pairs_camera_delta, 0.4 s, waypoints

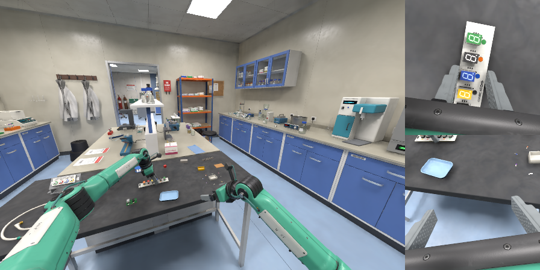R 49 262 626, -54 37 76, 76 -18 63, 110. L -299 294 873, 32 86 41, 39 27 -88, 39. Camera 553, 0 -96 -29

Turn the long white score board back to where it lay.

R: position x=+0 y=+0 z=+0 | L: position x=+1 y=+6 z=+1 rotation rx=-0.1 ry=+0.1 rz=+0.0 grip=-10
